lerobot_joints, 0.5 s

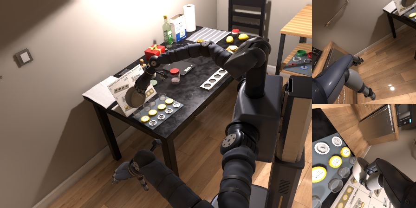R joints 101 39 -118 59 124 -43 -73, 726 -308 903, 36 -29 -89, 34 93 -17, 0, tips 15 39 124, 22 55 124, 5 51 125, -12 52 122, -27 59 109. L joints 48 99 -32 122 93 -65 19, 431 400 1028, 0 0 -100, -99 17 0, 96, tips 15 12 123, 21 -106 124, 4 -106 125, -13 -107 122, -28 -104 102. Torso joints 620. Base. Camera -2 895 1875, 38 -69 -61, -92 -37 -15
{"right_j1.pos": 101.3, "right_j2.pos": 38.5, "right_j3.pos": -118.3, "right_j4.pos": 58.9, "right_j5.pos": 123.9, "right_j6.pos": -43.1, "right_j7.pos": -72.7, "right_grip.pos": 0, "right_thumb_x.pos": 14.9, "right_thumb_y.pos": 39.5, "right_thumb_z.pos": 124.1, "right_index_x.pos": 22.2, "right_index_y.pos": 54.8, "right_index_z.pos": 124.5, "right_middle_x.pos": 5.3, "right_middle_y.pos": 50.6, "right_middle_z.pos": 125.2, "right_ring_x.pos": -12.0, "right_ring_y.pos": 52.0, "right_ring_z.pos": 122.0, "right_little_x.pos": -26.7, "right_little_y.pos": 59.1, "right_little_z.pos": 108.6, "left_j1.pos": 47.8, "left_j2.pos": 99.2, "left_j3.pos": -31.7, "left_j4.pos": 121.5, "left_j5.pos": 92.9, "left_j6.pos": -65.3, "left_j7.pos": 18.5, "left_grip.pos": 100, "left_thumb_x.pos": 15.1, "left_thumb_y.pos": 12.0, "left_thumb_z.pos": 123.1, "left_index_x.pos": 21.1, "left_index_y.pos": -105.7, "left_index_z.pos": 124.2, "left_middle_x.pos": 4.0, "left_middle_y.pos": -106.2, "left_middle_z.pos": 125.3, "left_ring_x.pos": -12.5, "left_ring_y.pos": -106.9, "left_ring_z.pos": 121.6, "left_little_x.pos": -28.1, "left_little_y.pos": -104.4, "left_little_z.pos": 102.2, "t1.pos": 619.7, "forward.pos": 0.0, "left.pos": 0.0, "turn_left.pos": 0.0}

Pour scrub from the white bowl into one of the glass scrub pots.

{"right_j1.pos": 104.5, "right_j2.pos": 34.3, "right_j3.pos": -122.8, "right_j4.pos": 61.3, "right_j5.pos": 115.5, "right_j6.pos": -45.1, "right_j7.pos": -71.8, "right_grip.pos": 0, "right_thumb_x.pos": 10.6, "right_thumb_y.pos": 64.7, "right_thumb_z.pos": 111.8, "right_index_x.pos": 20.6, "right_index_y.pos": 43.3, "right_index_z.pos": 119.7, "right_middle_x.pos": 5.0, "right_middle_y.pos": 42.1, "right_middle_z.pos": 120.4, "right_ring_x.pos": -11.9, "right_ring_y.pos": 48.5, "right_ring_z.pos": 120.2, "right_little_x.pos": -26.9, "right_little_y.pos": 56.3, "right_little_z.pos": 107.8, "left_j1.pos": 47.9, "left_j2.pos": 99.5, "left_j3.pos": -31.9, "left_j4.pos": 121.6, "left_j5.pos": 93.1, "left_j6.pos": -65.0, "left_j7.pos": 18.4, "left_grip.pos": 100, "left_thumb_x.pos": 15.1, "left_thumb_y.pos": 12.0, "left_thumb_z.pos": 123.1, "left_index_x.pos": 21.1, "left_index_y.pos": -105.7, "left_index_z.pos": 124.2, "left_middle_x.pos": 4.0, "left_middle_y.pos": -106.2, "left_middle_z.pos": 125.3, "left_ring_x.pos": -12.5, "left_ring_y.pos": -106.9, "left_ring_z.pos": 121.5, "left_little_x.pos": -28.1, "left_little_y.pos": -104.4, "left_little_z.pos": 102.2, "t1.pos": 619.8, "forward.pos": 0.0, "left.pos": 0.0, "turn_left.pos": 0.0}
